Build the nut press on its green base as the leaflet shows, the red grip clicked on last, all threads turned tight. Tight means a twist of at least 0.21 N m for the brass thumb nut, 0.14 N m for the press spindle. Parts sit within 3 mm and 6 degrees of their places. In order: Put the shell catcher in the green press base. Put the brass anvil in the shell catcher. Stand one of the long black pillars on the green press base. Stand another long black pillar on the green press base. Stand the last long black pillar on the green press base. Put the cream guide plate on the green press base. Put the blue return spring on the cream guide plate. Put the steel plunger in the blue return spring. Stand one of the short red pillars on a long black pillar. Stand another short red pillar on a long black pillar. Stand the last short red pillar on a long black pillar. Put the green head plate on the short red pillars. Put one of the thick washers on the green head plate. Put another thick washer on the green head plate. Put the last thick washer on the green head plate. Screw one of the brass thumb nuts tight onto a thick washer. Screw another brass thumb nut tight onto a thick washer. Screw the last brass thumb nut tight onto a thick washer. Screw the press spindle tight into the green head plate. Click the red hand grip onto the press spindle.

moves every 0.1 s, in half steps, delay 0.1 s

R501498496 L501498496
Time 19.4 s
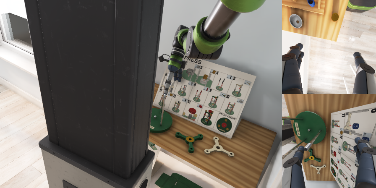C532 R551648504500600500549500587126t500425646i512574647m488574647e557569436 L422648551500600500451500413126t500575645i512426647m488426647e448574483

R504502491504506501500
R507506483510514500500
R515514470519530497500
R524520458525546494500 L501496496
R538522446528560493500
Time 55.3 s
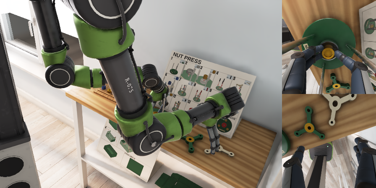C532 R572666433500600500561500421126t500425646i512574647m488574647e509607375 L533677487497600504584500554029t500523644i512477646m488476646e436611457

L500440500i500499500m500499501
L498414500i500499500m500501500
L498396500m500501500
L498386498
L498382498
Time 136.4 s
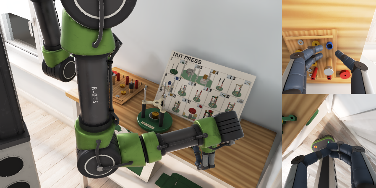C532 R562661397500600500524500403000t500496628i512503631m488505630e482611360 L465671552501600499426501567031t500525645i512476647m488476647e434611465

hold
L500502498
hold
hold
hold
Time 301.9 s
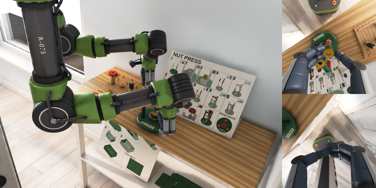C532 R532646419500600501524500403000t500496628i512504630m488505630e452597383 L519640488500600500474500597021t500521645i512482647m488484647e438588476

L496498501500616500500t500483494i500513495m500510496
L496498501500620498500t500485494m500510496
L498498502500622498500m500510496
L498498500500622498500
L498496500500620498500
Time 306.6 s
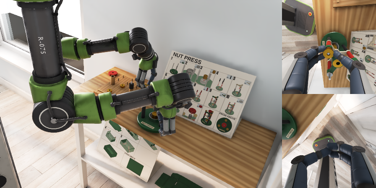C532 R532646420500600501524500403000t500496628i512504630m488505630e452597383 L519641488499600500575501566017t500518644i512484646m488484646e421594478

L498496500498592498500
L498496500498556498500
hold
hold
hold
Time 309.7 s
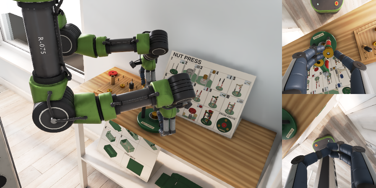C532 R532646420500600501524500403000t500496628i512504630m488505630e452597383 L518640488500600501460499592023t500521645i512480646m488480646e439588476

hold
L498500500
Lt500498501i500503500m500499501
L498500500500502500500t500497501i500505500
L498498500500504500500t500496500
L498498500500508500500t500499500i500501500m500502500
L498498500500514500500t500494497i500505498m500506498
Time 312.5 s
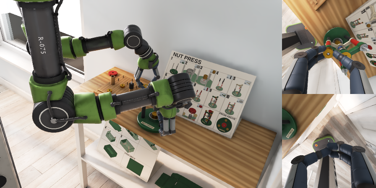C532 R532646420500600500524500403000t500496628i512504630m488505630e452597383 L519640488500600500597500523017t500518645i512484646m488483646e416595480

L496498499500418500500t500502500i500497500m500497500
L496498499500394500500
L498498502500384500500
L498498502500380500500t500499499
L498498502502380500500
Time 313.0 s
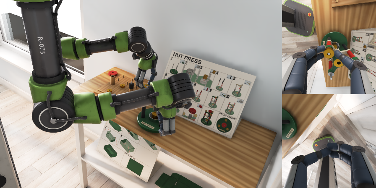C532 R532646420500600500524500403000t500496628i512504630m488505630e452597383 L519640488500600499566501575024t500522645i512481646m488480646e420594478

L498498500502380500500
L498498500502380500500
L498498500502380500500
L498496500502386500500
L498496502502418500500
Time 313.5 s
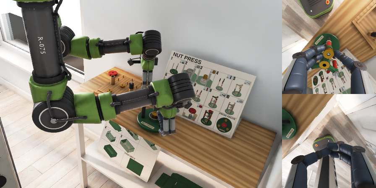C532 R532646420500600500524500403000t500496628i512504630m488505630e452597383 L518641488500600500487500599024t500521644i512481646m488480646e433590476

Li500499500
L496498501500484500500t500501500i500498500
hold
hold
Lt500501500m500499500
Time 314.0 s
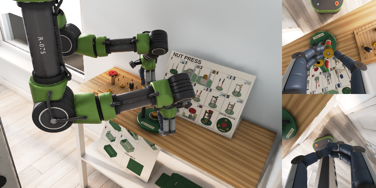C532 R532646420500600501524500403000t500496628i512504630m488505630e452597383 L518640488500600500460500592025t500521644i512480646m488479646e439588477

Lt500501501
hold
L498502500
Li500499500
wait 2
L498498500500502500500t500497500i500502500m500502500
L498498500500504500500t500495500i500504500m500504500
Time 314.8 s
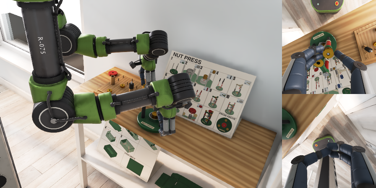C532 R532646420500600501524500403000t500496628i512504630m488505630e452597383 L518641488500600500460500592026t500522645i512479646m488479646e439588476

L498498500500508500500
L498498500500516500500t500495500i500504500m500504500
L498500500500546500500t500501500i500504500m500501500
L498500500500578500500t500499499i500499500
L498500500500604500500t500492497i500503499m500504499
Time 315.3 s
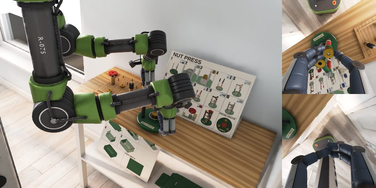C532 R532646420500600500524500403000t500496628i512504630m488505630e452597383 L519641488500600500475500597021t500520646i512483646m488482646e438588476

L498498502500616500500t500485494i500507497m500508497
L498498502500618498500t500482493i500511496m500512496
L498498500500620498500
L498496498500620498500t500485494
L498496498500620498500
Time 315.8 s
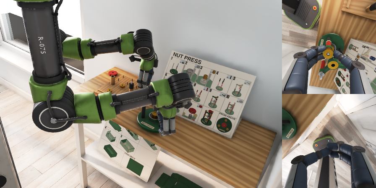C532 R532646420500600500524500403000t500496628i512504630m488505630e452597383 L519641488499600500553501585018t500518645i512484646m488482646e425593477

L498496498498620498500
L498496498498614498500
L498496500499582496500
hold
hold
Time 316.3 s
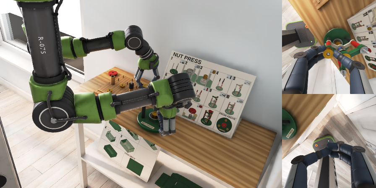C532 R532646420500600500524500403000t500496628i512504630m488505630e452597383 L519641488500600500597500525017t500518645i512484646m488482646e417595479

L498496500500504500500t500487495i500507497m500510496
Lt500490496i500505498m500508497
hold
hold
L496496499500494500500t500493498i500504499m500506498
L496498499500484500500t500498500i500501500m500502500
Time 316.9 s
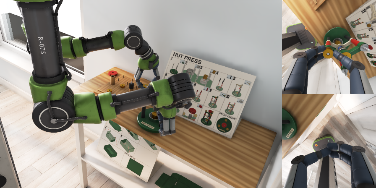C532 R532646420500600500524500403000t500496628i512504630m488505630e452597383 L519641488500600500598500522018t500518645i512483646m488482646e416595480

L496498499500452500500t500501500i500499500m500499500
L496498499500420500500t500502500i500498500m500498500
L496498499500394500500i500497500m500498500
L498498502500384498500m500498500
L498498502502380498500t500500499i500499500
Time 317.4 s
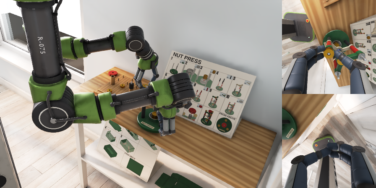C532 R532646420500600500524500403000t500496628i512504630m488505630e452597383 L519641488499600500583501556023t500521645i512481646m488480647e418595479

L498498502502380498500
L498498502502380500500
L498498500500380500500
L498498500500380500500t500501500i500499500
L498498500500386500500
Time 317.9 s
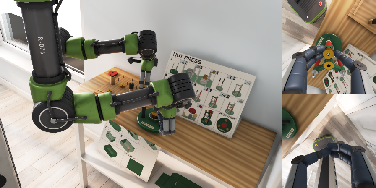C532 R532646420500600500524500403000t500496628i512504630m488505630e452597383 L519641488500600499504501600025t500521645i512480646m488479647e433590476

L498496502502418500500t500501501
hold
hold
L496498499500496500500i500499500
L496500499
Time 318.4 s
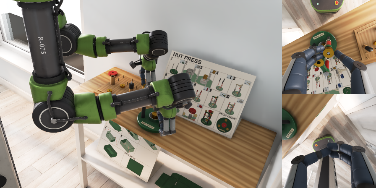C532 R532646420500600500524500403000t500496628i512504630m488505630e452597383 L519641488500600500461500592026t500523646i512479646m488479647e439588476

hold
hold
L498498502500502500500t500495500i500504501m500505500
L498498502500504500500
L498498502500508500500t500495500i500504500m500505500
L496500499500516500500t500499500i500506500m500501500
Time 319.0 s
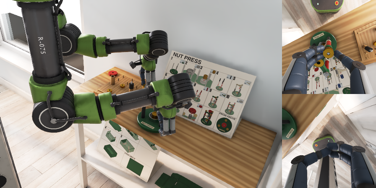C532 R532646420500600501524500403000t500496628i512504630m488505630e452597383 L519641488500600500461500592022t500520646i512481647m488481647e439588476

L496500499500546500500t500496499i500504499m500503499
L498500500500578500500t500490496i500507497m500508497
L498500500500604500500t500484493i500511495m500512495
L498498502500616500500t500483493m500512496
L498498500500620500500i500511496
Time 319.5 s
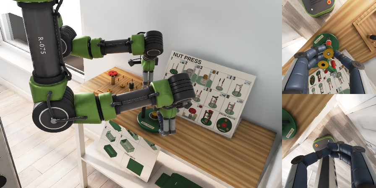C532 R532646420500600501524500403000t500496628i512504630m488505630e452597383 L519641488500600500497500600017t500518645i512484646m488483646e433590476

L498498500500620498500
L498498500500620498500m500512496
L498496500500620498500
L498496500500620498500
L498496498500614498500
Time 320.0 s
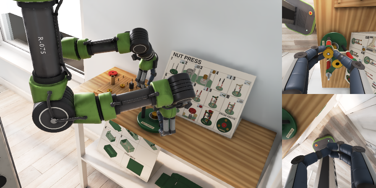C532 R532646420500600501524500403000t500496628i512504630m488505630e452597383 L519641488499600500573501568017t500518645i512484646m488484646e421594478

L498496500499582496500
hold
L498496500498518498500
hold
hold
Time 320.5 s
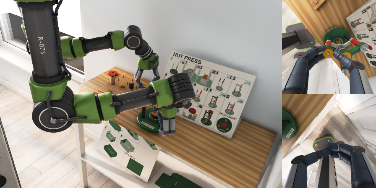C532 R532646420500600500524500403000t500496628i512504630m488505630e452597383 L519641488500600500598500522017t500518645i512484646m488484646e416595480

hold
hold
hold
hold
L496494499
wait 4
L496496499500494500500t500488496i500508498m500509497
L496496499500482500500t500496499i500503499m500503499
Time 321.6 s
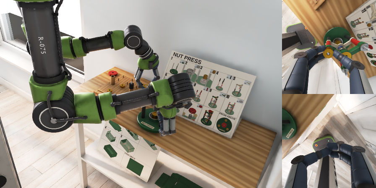C532 R532646420500600500524500403000t500496628i512504630m488505630e452597383 L519641488500600500598500521017t500518645i512484646m488484646e416595480

L496496501500452500500t500501500i500499500m500499500
L496496501500418500500t500502500i500498500m500498500
L496496501500394500500t500503500i500496500m500497500
L498498502502384500500m500497500
L498498500502380500500t500501499
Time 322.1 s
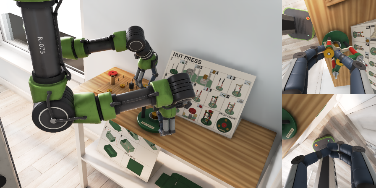C532 R532646420500600500524500403000t500496628i512504630m488505630e452597383 L519641488499600499572501569025t500522646i512480647m488480647e420594478

L498498500502380500500t500500499
L498498500502380498500i500499500m500499500
L498498502502380498500m500499500
L498498502502380500500i500499500
L498498502500386500500
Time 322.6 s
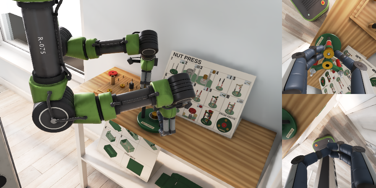C532 R532646420500600500524500403000t500496628i512504630m488505630e452597383 L518641488500600500504500600026t500522645i512479647m488479647e430591477

L498496502500418500500t500501501
hold
L496498499500484502500
hold
hold
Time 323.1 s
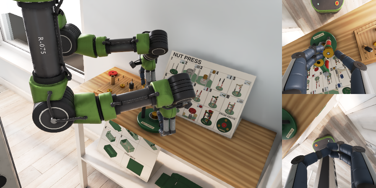C532 R532646420500600500524500403000t500496628i512504630m488505630e452597383 L518640488500600500460500592028t500523646i512478647m488478647e439588477

hold
L498498502500502500500t500494500i500505500m500505500
L498498502500504498500
L498498500500508498500t500494500i500505500m500505500
L498500500500516500500t500499500i500502500m500501500
L498500500500546500500t500493497i500505498m500505498
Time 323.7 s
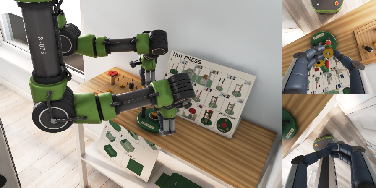C532 R532646420500600501524500403000t500496628i512504630m488505630e452597383 L518640488500600500462500592020t500519646i512482647m488481647e439588477

L498500500500580500500t500487495i500509497m500509497
L498500500500606500500t500485494i500510496m500511496
L498498500500616500500t500484493i500511496m500511496
L498498500500618498500m500512496
L498498500500620498500
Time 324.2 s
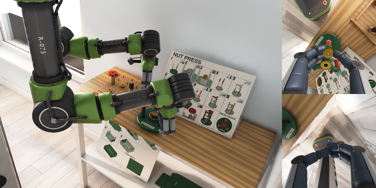C532 R532646420500600500524500403000t500496628i512504630m488505630e452597383 L519641488499600499513501599017t500518645i512484646m488483646e430591477

L498498498500620498500
L496498497500622498500
L496498497500620498500
L498496498500614498500
L498496500501582496500
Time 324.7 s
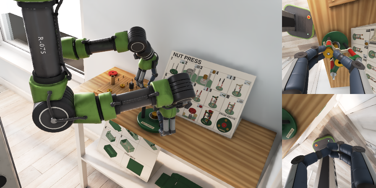C532 R532646420500600500524500403000t500496628i512504630m488505630e452597383 L519641488499600500584501555017t500518645i512484646m488484646e419595479

hold
L498496500498518498500
hold
hold
hold
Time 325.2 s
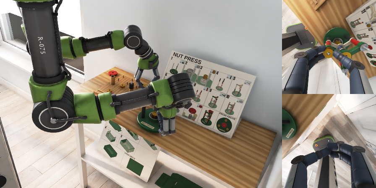C532 R532646420500600500524500403000t500496628i512504630m488505630e452597383 L519641488500600500598500522017t500518645i512484646m488484646e416595480

hold
L496498499500494500500t500490496i500507497m500507497
L496498499500482500500t500498499i500502499m500502499
L496498499500452500500t500501500i500499500m500499500
L496498499500420500500t500502500i500498500m500498500
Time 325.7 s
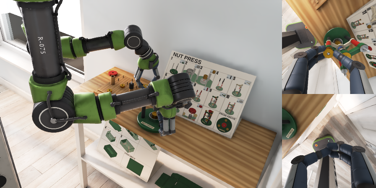C532 R532646420500600500524500403000t500496628i512504630m488505630e452597383 L519641488500600500596500527019t500519645i512484646m488483646e416595480

L496498499500394500500t500503500i500496500m500497500
L498498502502384500500m500497500
L498498502502380498500
L498498502502380498500
L498498500502380498500i500499500m500499500
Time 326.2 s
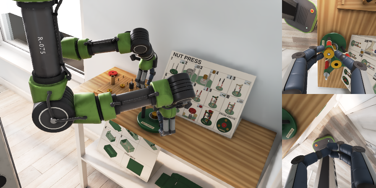C532 R532646420500600500524500403000t500496628i512504630m488505630e452597383 L518641488500600499553501585026t500522645i512480646m488479646e422594478

L498498500500380500500
L498498500500380500500i500499500m500499500
L498496502500386500500
L498496502502418500500
hold
